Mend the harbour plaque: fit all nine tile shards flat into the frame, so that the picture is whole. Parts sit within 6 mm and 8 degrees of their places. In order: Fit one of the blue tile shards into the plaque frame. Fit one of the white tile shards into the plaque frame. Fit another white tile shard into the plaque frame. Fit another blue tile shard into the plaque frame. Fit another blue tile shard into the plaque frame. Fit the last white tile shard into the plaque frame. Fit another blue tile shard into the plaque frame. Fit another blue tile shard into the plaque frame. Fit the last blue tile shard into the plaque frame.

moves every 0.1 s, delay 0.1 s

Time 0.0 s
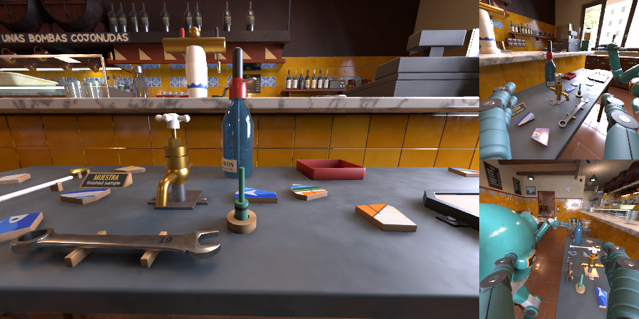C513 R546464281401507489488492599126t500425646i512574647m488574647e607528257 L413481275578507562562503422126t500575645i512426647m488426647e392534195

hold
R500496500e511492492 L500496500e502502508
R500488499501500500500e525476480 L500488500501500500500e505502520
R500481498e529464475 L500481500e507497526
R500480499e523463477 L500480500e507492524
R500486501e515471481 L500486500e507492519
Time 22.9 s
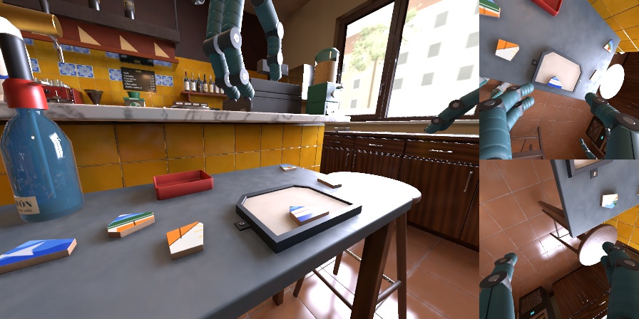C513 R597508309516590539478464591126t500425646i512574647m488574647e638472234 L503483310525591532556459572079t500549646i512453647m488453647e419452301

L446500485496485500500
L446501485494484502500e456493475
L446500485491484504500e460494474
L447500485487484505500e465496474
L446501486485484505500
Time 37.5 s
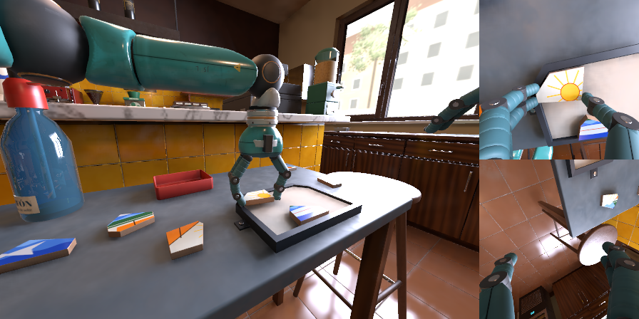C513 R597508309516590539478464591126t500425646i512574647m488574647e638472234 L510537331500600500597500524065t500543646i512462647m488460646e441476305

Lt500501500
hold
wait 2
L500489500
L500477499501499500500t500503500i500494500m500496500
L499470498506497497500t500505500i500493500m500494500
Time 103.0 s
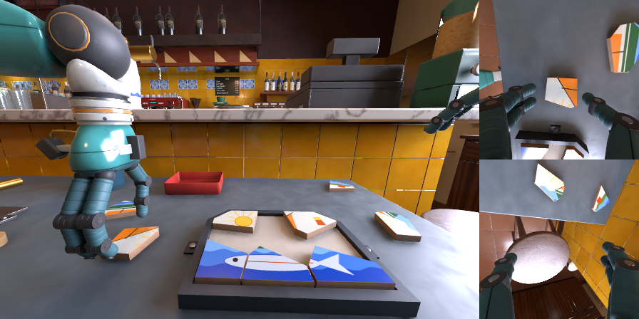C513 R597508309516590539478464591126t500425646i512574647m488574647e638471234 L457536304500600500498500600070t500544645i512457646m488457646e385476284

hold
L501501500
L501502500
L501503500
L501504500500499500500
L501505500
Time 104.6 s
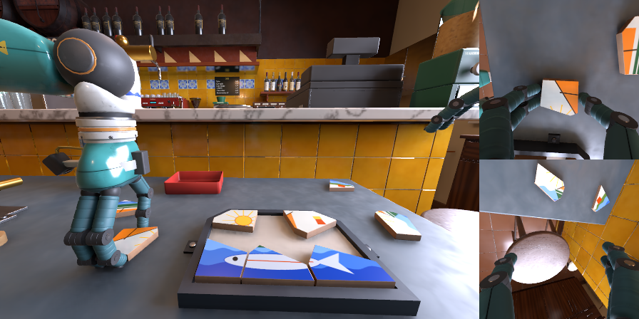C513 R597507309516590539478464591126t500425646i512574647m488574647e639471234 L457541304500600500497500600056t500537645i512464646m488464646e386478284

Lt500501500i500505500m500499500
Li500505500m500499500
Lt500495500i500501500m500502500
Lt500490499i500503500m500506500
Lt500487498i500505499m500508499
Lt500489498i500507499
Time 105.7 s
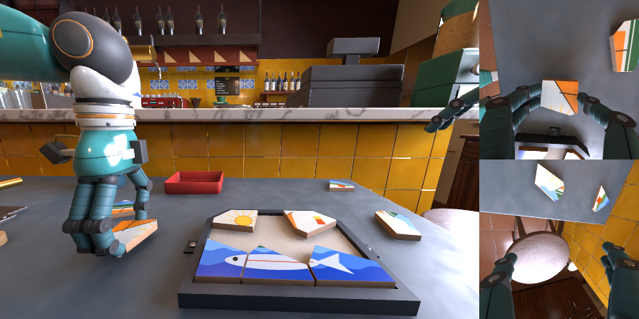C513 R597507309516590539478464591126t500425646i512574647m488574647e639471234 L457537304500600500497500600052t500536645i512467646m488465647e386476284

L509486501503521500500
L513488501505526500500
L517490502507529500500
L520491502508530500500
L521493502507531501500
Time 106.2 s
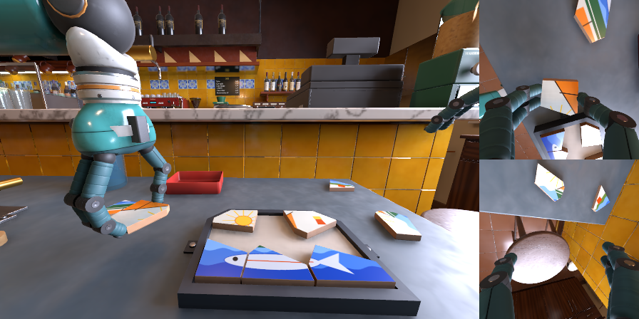C513 R597507309516590539478464591126t500425646i512574647m488574647e639471234 L463529305502600508540492591052t500536645i512467646m488465647e389473287

L521495502507531502500e513497510
L521496503507531502500e512496509
L521497503507531502500
L522499502507531502500
L522499502508531503500
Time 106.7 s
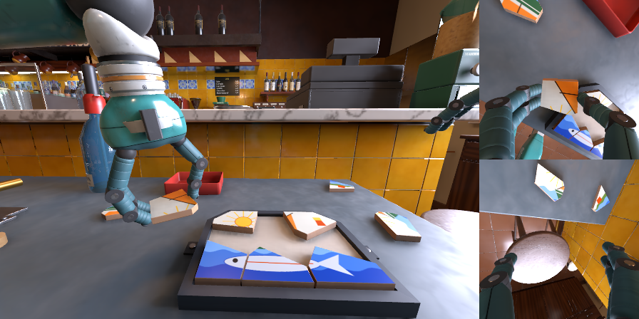C513 R597508309516590539478464591126t500425646i512574647m488574647e639471234 L474527306508598519583483553052t500536645i512467646m488465647e396473292

L521499502509531504500
L521499502509531504500
L521500502509531504500
L521500503510530504500
L522500503510530504500
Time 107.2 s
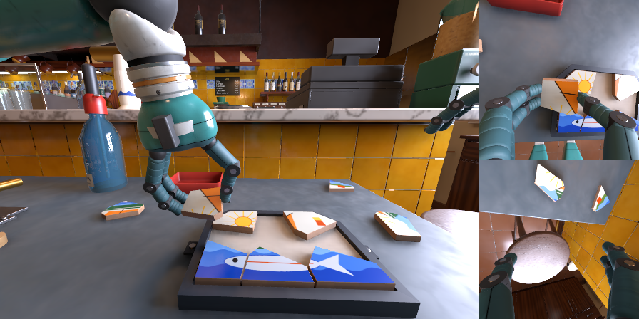C513 R597508309516590539478464591126t500425646i512574647m488574647e638471234 L486527307515595528599486496052t500536645i512467646m488465647e403474296

L522500502509530506500e515495507
L522501503508530507500e517493508
L522501504507531508500
L522502503507530509500
L522501503505530510500
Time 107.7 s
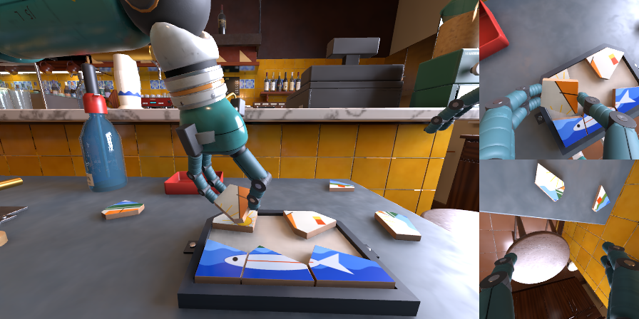C513 R597507309516590539478464591126t500425646i512574647m488574647e638471234 L498527309522592532581501442052t500536645i512467646m488465647e412471300

L521503503501529512500
L520503504497528514500
L519504504493527515500
L516505504491525514500
L512507503490521513500
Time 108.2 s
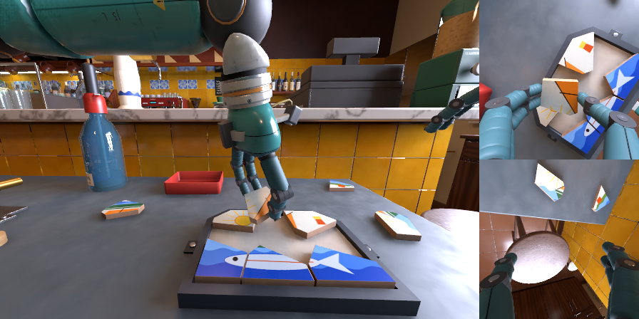C513 R597507309516590539478464591126t500425646i512574647m488574647e639471234 L509529311516597520538513408052t500536645i512467646m488465647e426467304

L507509502490517511500
L503508501491513509500
L501505501493508507500
hold
hold
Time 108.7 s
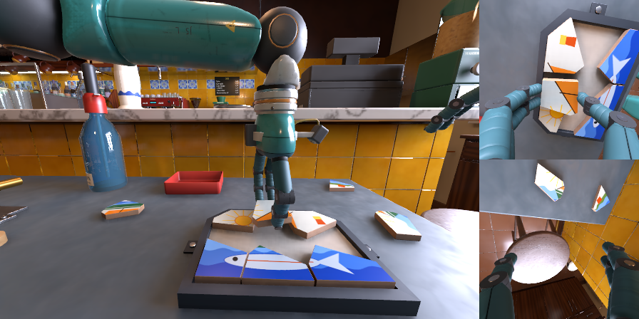C513 R597507309516590539478464591126t500425646i512574647m488574647e639471234 L513532311501600500509500400052t500536645i512467646m488465647e439468306

L499500500500500500500
hold
hold
L501500500
L502501501
L503501502
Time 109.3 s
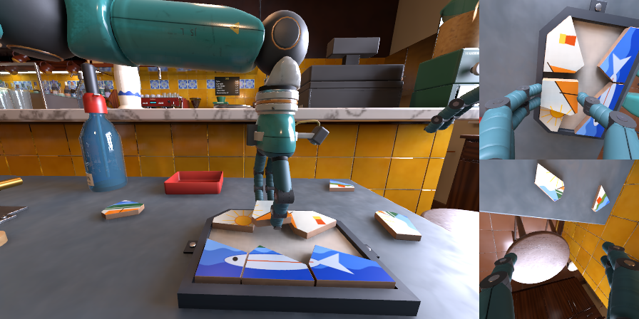C513 R597507309516590539478464591126t500425646i512574647m488574647e639471234 L513532311500600500508500400052t500536645i512467646m488465647e439468306

L503502502
L503502502
L501504501
L500505500
L500506499
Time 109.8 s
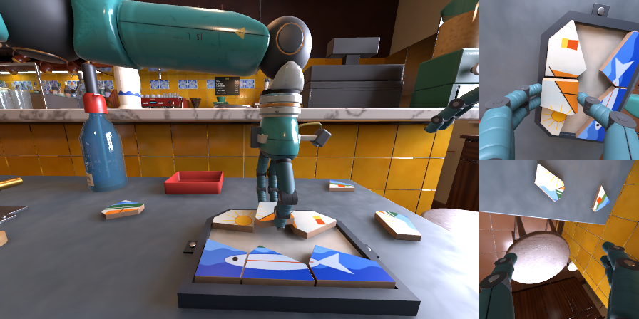C513 R597507309516590539478464591126t500425646i512574647m488574647e638471234 L514534312500600500508500400052t500536645i512467646m488465647e441469306

L500505500
L500505500
L500505500
L500505500
L500500500
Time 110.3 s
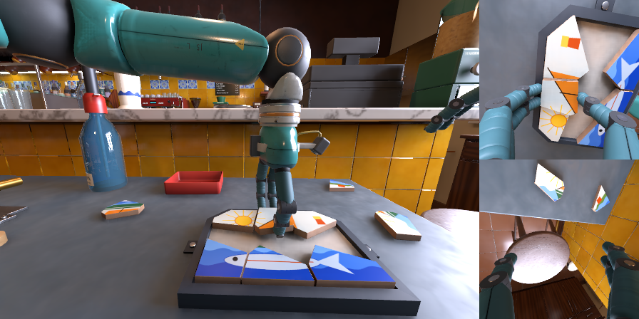C513 R597507309516590539478464591126t500425646i512574647m488574647e639471234 L514537312500600500508500400052t500536645i512468646m488465647e441470306

hold
hold
hold
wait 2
Lt500491499i500506500m500507499
Lt500497500i500502500m500503500
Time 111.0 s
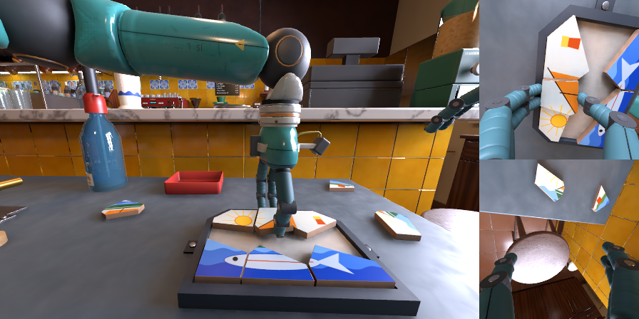C513 R597507309516590539478464591126t500425646i512574647m488574647e639471234 L514537312500600500508500400052t500536645i512468646m488465647e441470306

Lt500501500i500499500m500499500
Lt500502500i500498500m500498500
Lt500503500i500497500m500496500
Li500497500
Li500497500
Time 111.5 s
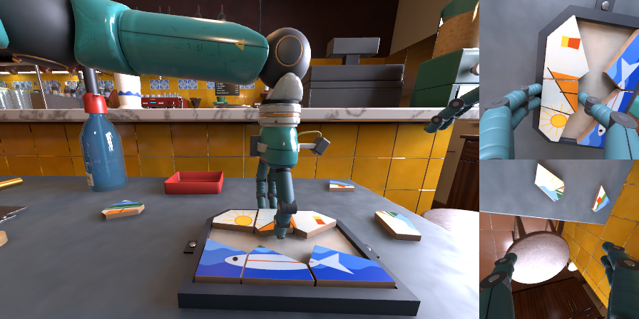C513 R597507309516590539478464591126t500425646i512574647m488574647e639471234 L514537312500600500508500400056t500538646i512466646m488463647e441470306

hold
hold
hold
R497502501497493498500t500507500i500493500m500493500 L500487499501501500500
R494504502495486495500t500512500i500488500m500488500 L498474498502500499500m500499500
R491506502494481493500t500511500i500489500m500489500 L489468493507500496500i500498500
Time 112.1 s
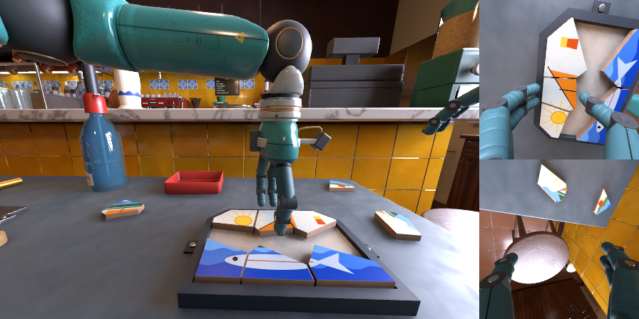C513 R596508309515591538471467590124t500429646i512570647m488570647e638471234 L514533312500600501508501400060t500540646i512463646m488461647e440469306

R490508503494477492500t500509499i500490499m500490499 L478468487512500493500m500501500
R488508503495473491500t500507500i500490500m500490500 L470466483514500491500m500501500
R487509503496471491500t500506500i500496500m500496500 L465467480513500491500
R487510503497470490500t500506500i500495500m500495500 L463468479
R488511503497470490500t500498500 L463468480499500500500
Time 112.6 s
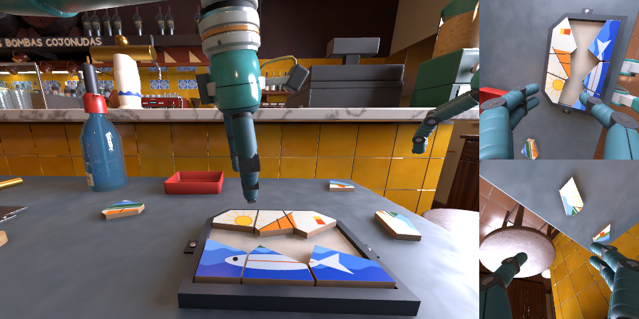C513 R591512311512592536429483568096t500442646i512556647m488556647e637470239 L500515304513597522510521403061t500540646i512462646m488462647e421458303

R487511503497470489500t500506501i500490500m500490500 L463468481493500504500
R487510504497470489500t500502500i500499500m500499500 L463469482490500507500
R487510503497469489500t500505500i500496500m500496500 L462468485490500507500
R488511503497469489500t500500499i500503500m500503500 L461466488493500505500e472481478
R488511503498470489500 L461465492496500504500e469482475
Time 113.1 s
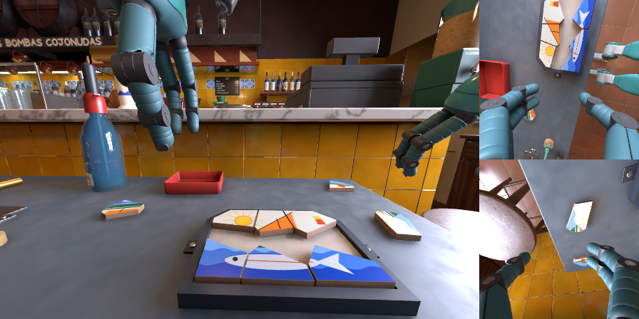C513 R584518313509592537402503518086t500447646i512550647m488550647e636474244 L479498295506599511509511401061t500540646i512462646m488462647e404448294

R488511503498470489500 L460465495e468484471
R488512503498470489500 L461466498502500502500e469488470
R488510503498470489500 L461464501506500501500e470488466
R489512502498470488500 L461465504511500502500e471489464
R490512503498470489500 L462465506515500502500
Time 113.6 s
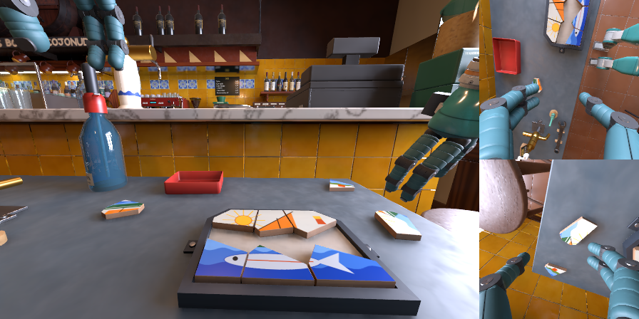C513 R577524314507592537410522463089t500446645i512552647m488552647e634478249 L458479294503599516508516402061t500540646i512462646m488462647e386440278

R490512503495471490500 L465467508516500502500
R491513503492472491500 L469472509514499502500
R493512504488472492500 L476477508511499502500
R494512503485474494500 L483484506509500502500
R496511503484477497500 L491492504505500501500
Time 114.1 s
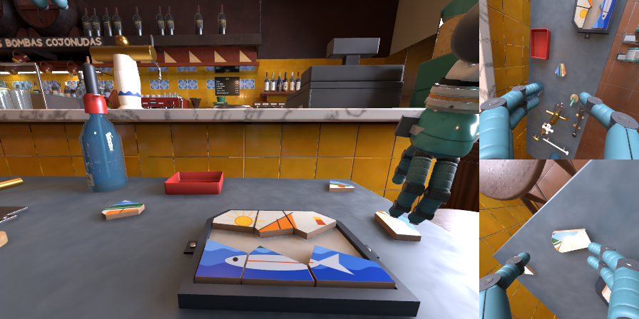C513 R572531316504596526446524419089t500446645i512552647m488552647e631482255 L442464298500591540508540409061t500540646i512462646m488462647e375438261

R498510502484481499500
R500507502485485500500
R500505501488489501500 L500500500
R500503500493494500500
R500501500
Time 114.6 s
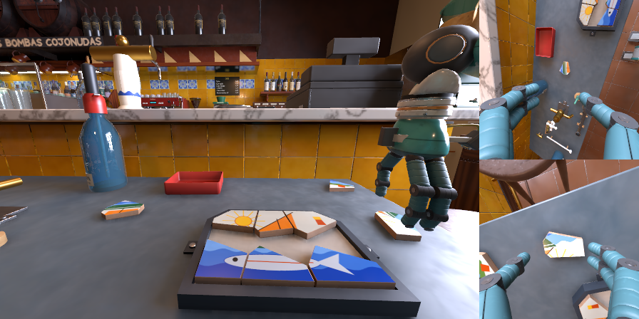C513 R571535316500600501473501404089t500446645i512552647m488552647e626485264 L440463299500590543508543410061t500540646i512462646m488462647e373438258

R500500500500500500500
hold
hold
R500502499
R500503498500501500500
R500504498
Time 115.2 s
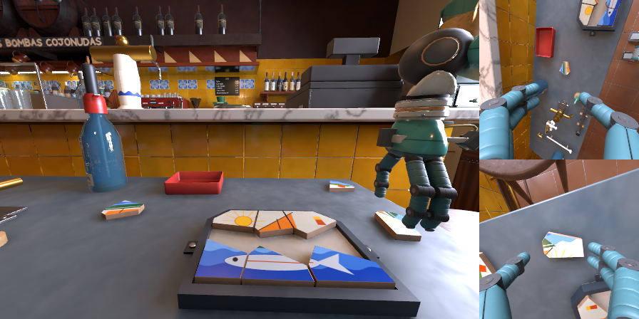C513 R571536316500600500473500404089t500446645i512552647m488552647e625485264 L440463299500590543508543410061t500540646i512462646m488462647e373438258

R501504498500501500500
R500504497500501500500
R500503497500501500500
R500503497500501500500
R500504498500501500500
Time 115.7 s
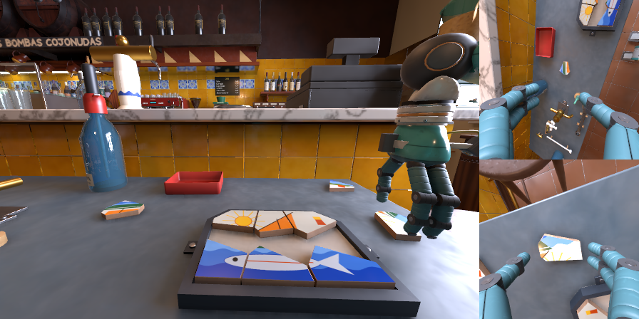C513 R571538314500600500471500404089t500446645i512552647m488552647e626486263 L440463299500590543508543410061t500540646i512462646m488462647e373438258

R500505499
R500506499
R500506500
R500505500
R500505500
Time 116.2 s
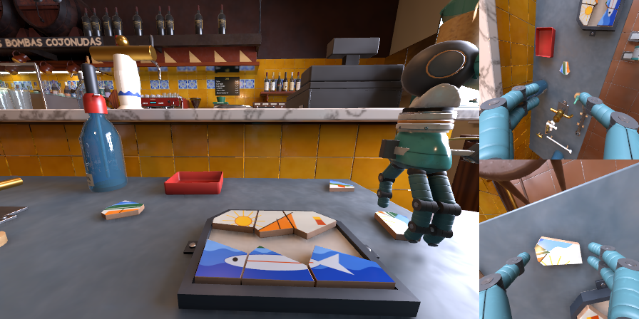C513 R571540314500600500471500404089t500446645i512552647m488552647e626487262 L440463299500590543508543410061t500540646i512462646m488462647e373438258

R500506500
R500506500
R500505500
R500505500
R500500500
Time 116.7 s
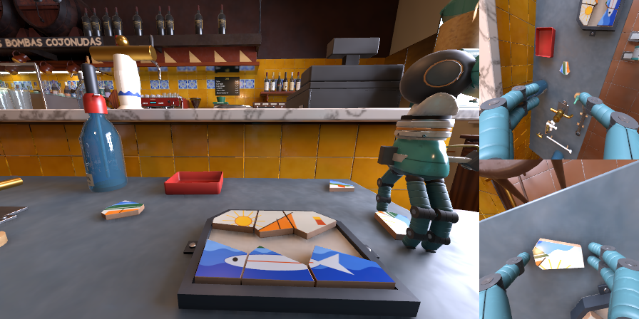C513 R571543314500600500471500404090t500446645i512553647m488552647e626488262 L440463299500590543508543410061t500540646i512462646m488462647e373438258

hold
hold
hold
hold
hold
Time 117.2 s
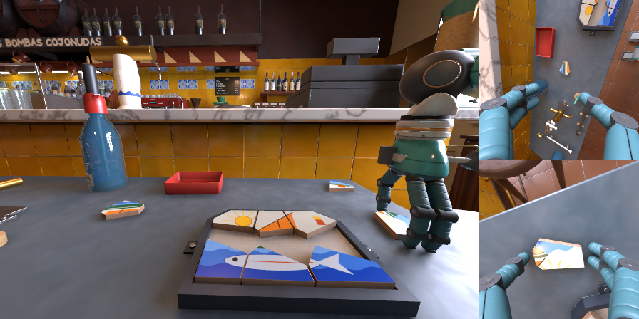C513 R571543314500600500471500404090t500446645i512553647m488553647e626488262 L440463299500590543508543410061t500540646i512462646m488462647e373438258

Rt500507500i500495500m500495500
hold
hold
Rt500502500i500495500m500495500
Ri500495500m500495500
Ri500495500m500495500
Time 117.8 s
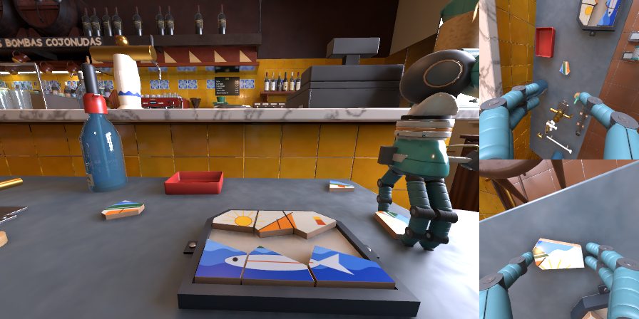C513 R571543314500600500471500404079t500452645i512548647m488548647e626488262 L440463299500590543508543410061t500540646i512462646m488462647e373438258

Rt500502500i500495500m500495500
Rt500503500i500495500m500495500
Rt500499500i500495500m500500499
Ri500495500m500501500
Ri500495500
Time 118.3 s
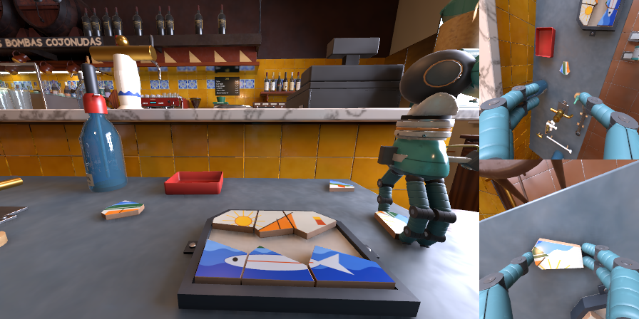C513 R571543314500600500471500404073t500453645i512542647m488544647e626488262 L440463299500590543508543410061t500540646i512462646m488462647e373438258

Ri500495500
Ri500499500
Rt500505500i500498500m500497500
Rt500510500i500495500m500494500
R500500500t500513499i500493499m500491499
Ri500492499
Ri500490499m500491500
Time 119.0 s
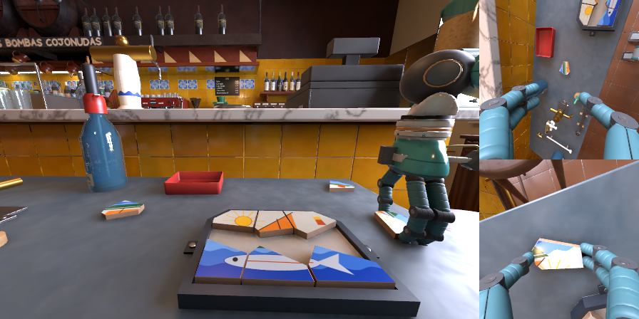C513 R571543314500600500471500404070t500454645i512539647m488543646e626488262 L440463299500590543508543410061t500540646i512462646m488462647e373438258

hold
hold
R500491500
R499482500501501500500
R496476499504505500500
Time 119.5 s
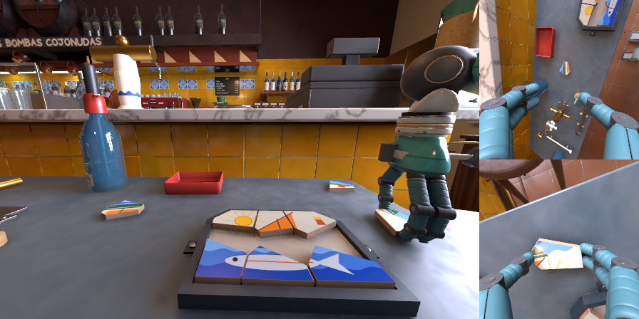C513 R571540314500600500470500404070t500454645i512539647m488542647e626488262 L440463299500590543508543410061t500540646i512462646m488462647e373438258

R490476497506509500500
R478479495508514501500
R467483494510519502500
R457489492509523505500
R451492491508525508500
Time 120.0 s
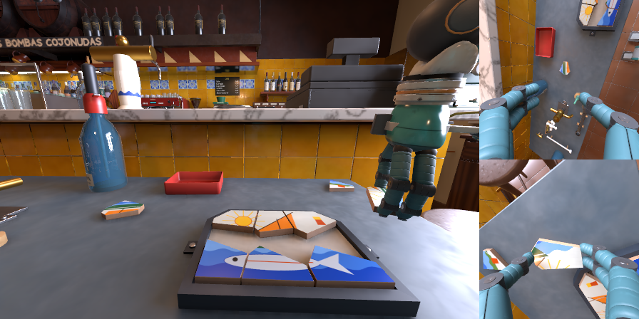C513 R560529312500599515448512416070t500454645i512539647m488542647e624485265 L440463299500590543508543410061t500540646i512462646m488462647e373438258

R449495491506526509500e474511527
R448497491505526511500e471507528
R448499491502526512500e469504528
R448500491500526512500e465504528
R449500492498526512500e462501527
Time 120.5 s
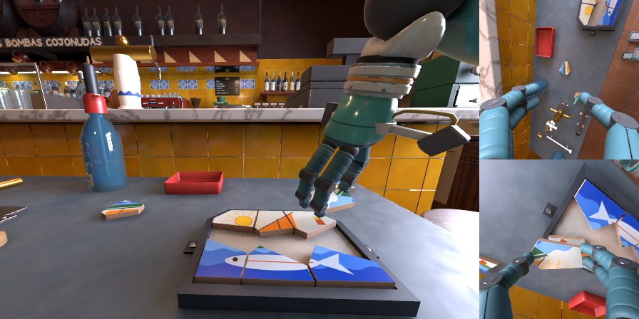C513 R533528307492596525413506451070t500454645i512539647m488542647e610491280 L440463299500590543508543410061t500540646i512462646m488462647e373438258

R448501492496526512500e460499526
R448502492492526509500e455493526
R450503493488525506500e451494524
R456505494486522501500e452491520
R466508495486518497500e457491515
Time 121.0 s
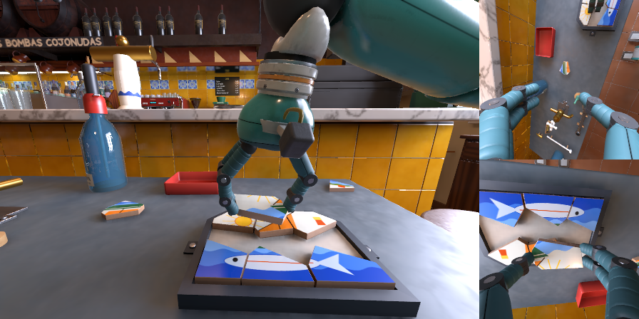C513 R505529303489598517401490496070t500454645i512539647m488542647e587489294 L440463299500590543508543410061t500540646i512462646m488462647e373438258

R478509498488514495500e468489510
R489512499489510494500e480491506
R496507500493505496500e490493503
hold
hold
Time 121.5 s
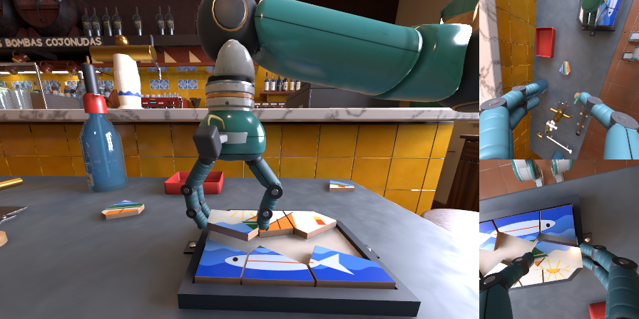C513 R497533302500600500401500517070t500454645i512539647m488542647e571484299 L440463299500590543508543410061t500540646i512462646m488462647e374438258

hold
hold
R501502500501501500500
R501503499
R501503498500501500500
R500504499
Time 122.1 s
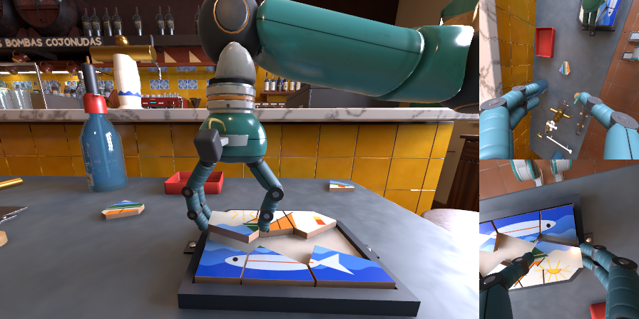C513 R497534302500600501402500517070t500454645i512539647m488542647e571485299 L440463299500590543508543410061t500540646i512462646m488462647e373438258

R500505500
R500505500
R500506500
R500506500
R500505500
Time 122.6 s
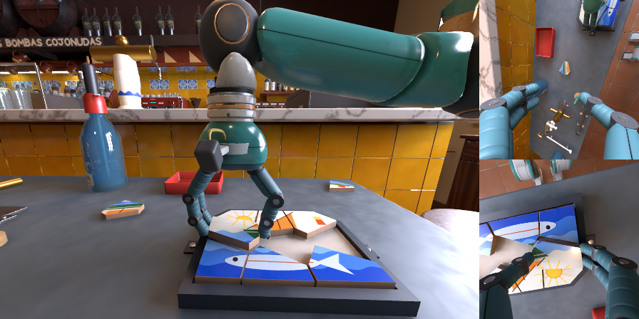C513 R497537302500600500402500518070t500454645i512539647m488542647e572486299 L440463299500590543508543410061t500540646i512462646m488462647e373438258

R500504500
R500505500
R500500500
hold
hold
